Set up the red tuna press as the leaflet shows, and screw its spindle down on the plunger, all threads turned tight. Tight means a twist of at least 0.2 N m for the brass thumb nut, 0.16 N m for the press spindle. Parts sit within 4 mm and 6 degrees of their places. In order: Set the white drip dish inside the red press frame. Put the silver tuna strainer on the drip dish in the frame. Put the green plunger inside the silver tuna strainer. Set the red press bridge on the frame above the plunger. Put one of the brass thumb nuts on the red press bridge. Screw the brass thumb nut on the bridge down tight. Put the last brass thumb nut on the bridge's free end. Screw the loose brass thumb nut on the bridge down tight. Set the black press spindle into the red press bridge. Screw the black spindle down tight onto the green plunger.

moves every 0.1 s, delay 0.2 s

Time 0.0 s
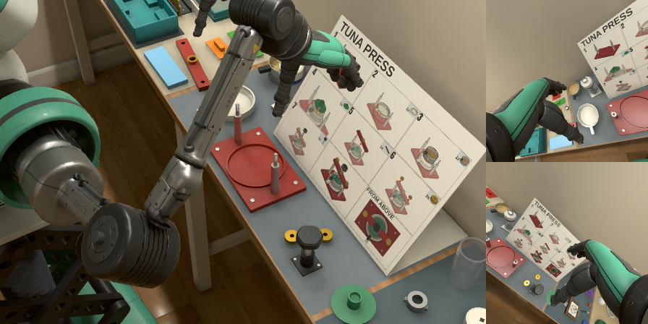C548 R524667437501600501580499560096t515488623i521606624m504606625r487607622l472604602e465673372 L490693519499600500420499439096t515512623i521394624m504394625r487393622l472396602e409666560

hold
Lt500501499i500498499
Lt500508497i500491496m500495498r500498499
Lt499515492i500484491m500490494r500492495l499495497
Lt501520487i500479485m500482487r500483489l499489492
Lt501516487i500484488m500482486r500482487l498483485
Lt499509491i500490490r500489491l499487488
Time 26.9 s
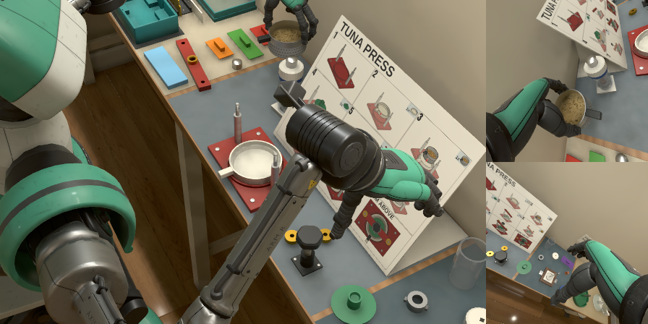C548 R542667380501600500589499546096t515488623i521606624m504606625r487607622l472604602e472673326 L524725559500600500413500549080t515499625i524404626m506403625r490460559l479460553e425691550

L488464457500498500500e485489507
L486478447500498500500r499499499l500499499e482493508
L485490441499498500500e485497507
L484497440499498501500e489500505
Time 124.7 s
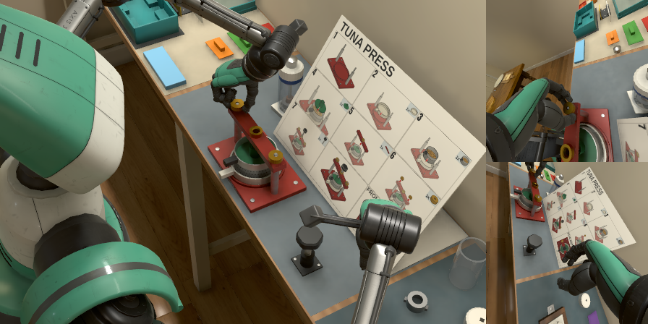C548 R548721403500600500523500597034t515522624i523571626m506571625r490540566l479539560e513708311 L497733503500600500582500443023t515472624i523434625m506434625r490460565l479461559e441662511

L499499500500549500500t501478492r500500497l500500497
L499499500500557500500t502477492i498511497m500513495r500500497
L499500501501558500500t502474490i498512496m500514494r500500497l500500498e461498515
L499500500501559500500t502473489i498513496r500500497l501499498e454509520
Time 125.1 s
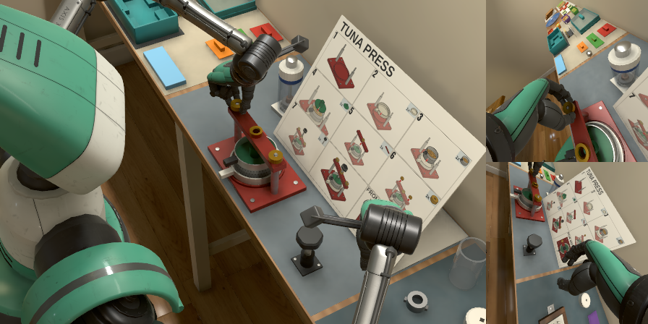C548 R548721403500600500523500597034t515522624i523571626m506571625r490540566l479539560e513708311 L497733503500600499534499406019t516470624i524436625m506435625r490460561l479460556e432660514

L499499499500559500500i498512496m500513495l501499498e447531526
L499499500500558500500t501475490i498511496m500512495r500499498l500499498
L500499501500558499500t501478492l500500498
L500499500500557499500t501479493i499510497m500511496r499499498l500499498
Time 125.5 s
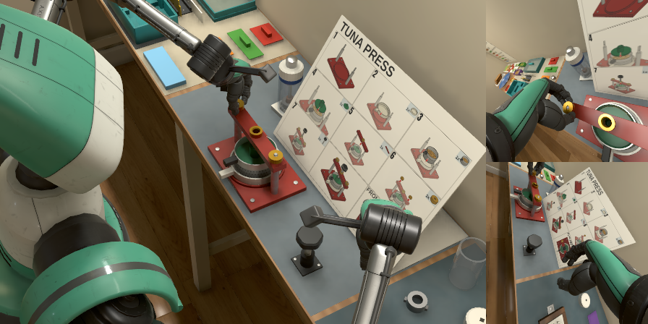C548 R548721404500600500523500597034t515522624i523571626m506571625r490540566l479539560e513708311 L496733502499600499451499413019t516470624i523436625m506435625r491460558l479459553e411669523

L500499500500555499500t501479493i499509497
L500499500500551499500r500499499l500499499
L500499500500548499500t501481494i499508498m500511496r500498499
L501499500500547499500m500510496
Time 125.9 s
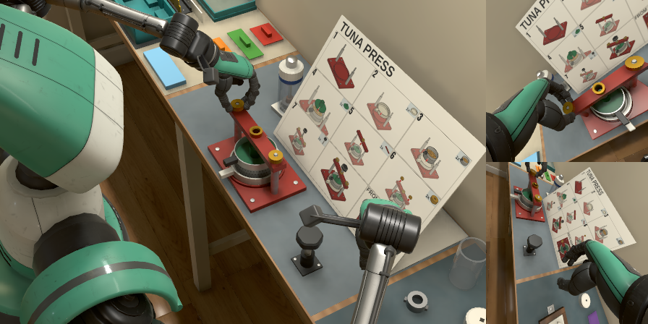C548 R548720404500600500523500597034t515522624i523571626m506571625r490540566l479539560e513708311 L496733503499600500403499476020t515470624i524436625m506435625r490459556l479458551e392682525

L501498501500547499500
L501499501501547500500
L501499500501550500500t501481494i498507498m499509496
L501499500500553500500t501482495i498506498
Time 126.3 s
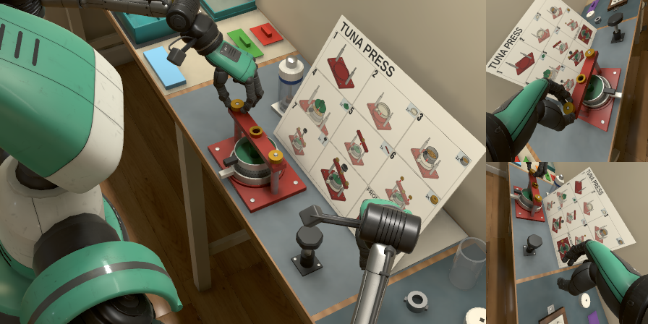C548 R548720404500600500523500597034t515522624i523571626m506571625r490540566l479539560e513708311 L496733503499600500410499543020t515471624i524437625m507436625r490457556l478458551e393683525

L501499500500556500500t500483495m500508497
L501499500500558500500i499507498
L501499499501559500500t499482494
L501499499501559500500e555495492
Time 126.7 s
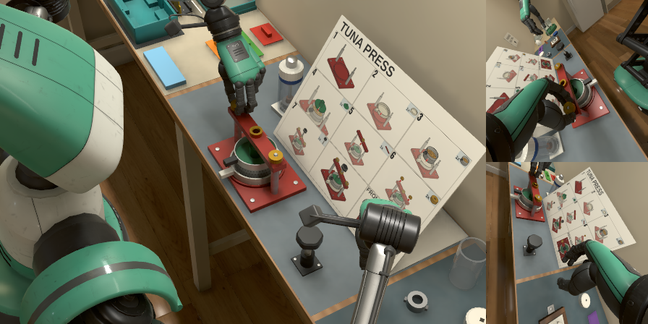C548 R548720404500600500523500597034t515522624i523571626m506571625r490540566l479539560e513708311 L496733503500600500468500595020t516471624i523436625m506436625r490457556l478458551e409681526

L501499499501559501500
L500499499501559501500e551489484
L500499499502560501500
L500499499502560501500e536492483
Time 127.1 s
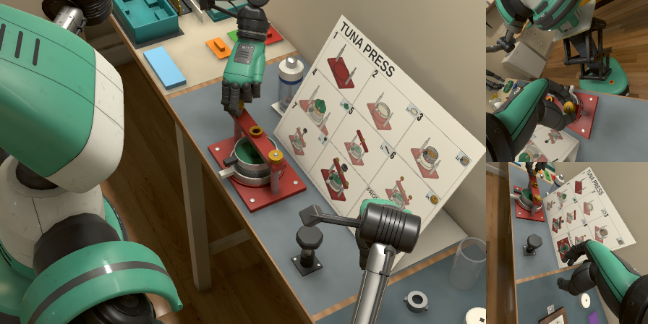C548 R548721404500600500523500597034t515522624i523571626m506571625r490540566l479539560e513708311 L496734503501600499551500586020t516470624i524436625m507435625r490457556l478458551e430679522

L500499499502559501500e529489484
L500499499502557501500e519481485
L500499499502538501500
L500498500502516501500e504491494
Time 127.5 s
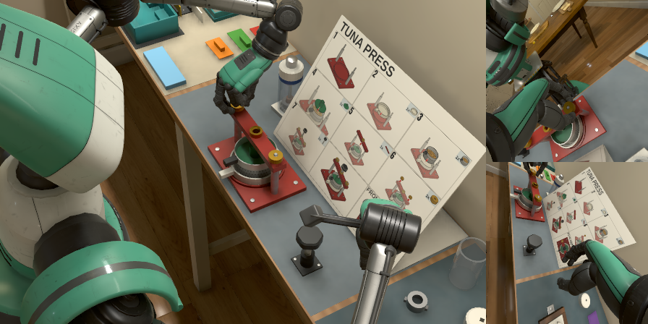C548 R548721404500600500523500597034t515522624i523571626m506571625r490540566l479539560e513708311 L496734503501600498598499519020t516470624i524435625m507435625r490457556l478458551e441674516

L499499500i498509497m499510496
hold
Lt499488496i499506498m500507497
L499499499501499501500t500496499i500502499m500502499
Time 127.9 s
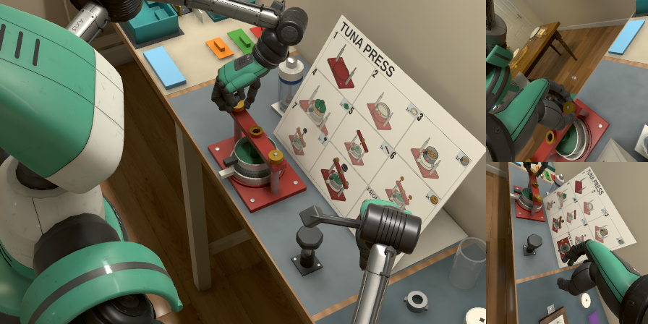C548 R548721404500600500523500597034t515522624i523571626m506571625r490540566l479539560e513708311 L497733503500600499600500505020t515470624i523435625m506435625r490457556l478458551e442672514

Lt501500500i500499500m501500500
L500499500501497500500t500501500i500498500m500499500
L500499500500493500500t500501500i500498500m500498500
L499499500500475500500t500502500i500498500m500498500
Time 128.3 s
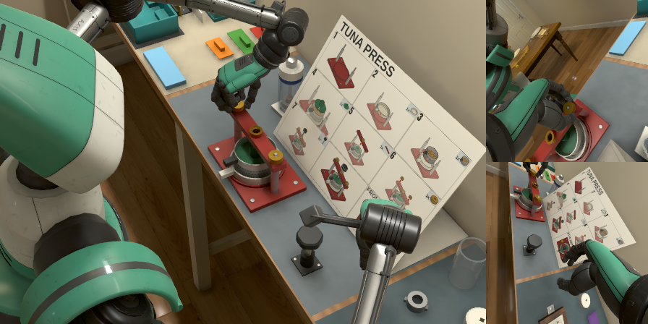C548 R548721403500600500523500597034t515522624i523571626m506571625r490540566l479539560e513708311 L496733503500600500600500507023t516472624i524434625m507434626r490457556l478458551e442672514

L499500500500455500500t500503500i500497500m500496500e489504508
L499500501500444500500
Re500499500 L499499501499441499500e471503515
L499500500499441499500t500501500r500503503l500501501
